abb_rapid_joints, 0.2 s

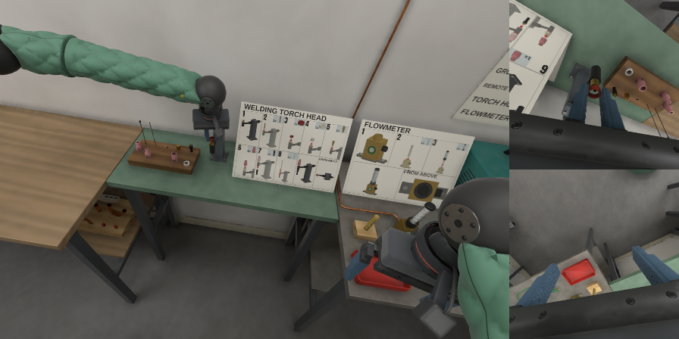R joints -37 86 65 119 101 -116 28, 498 -611 1212, 0 0 -100, 0 100 0, 110. L joints 104 14 -105 86 -89 82 -78, 854 -84 1051, 20 13 -97, -52 85 0, 19. Torso joints 665. Base. Camera 289 -422 1604, 65 19 -73, 38 -92 10
T_ROB_R: MoveAbsJ [-36.5,85.8,64.9,119.2,101.1,-116.0,28.3], vmax, fine, tool0;
T_ROB_R: g_MoveTo 110.0;
T_ROB_L: MoveAbsJ [104.3,14.4,-104.8,86.1,-89.4,82.5,-77.6], vmax, fine, tool0;
T_ROB_L: g_MoveTo 18.7;
Set_torso [665.1];
Set_base [0.0,0.0,0.0];

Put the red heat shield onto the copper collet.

T_ROB_R: MoveAbsJ [-36.5,85.8,64.9,119.1,101.1,-116.0,28.3], vmax, fine, tool0;
T_ROB_L: MoveAbsJ [104.1,14.1,-105.8,86.1,-89.4,81.4,-77.3], vmax, fine, tool0;
T_ROB_L: g_MoveTo 12.8;
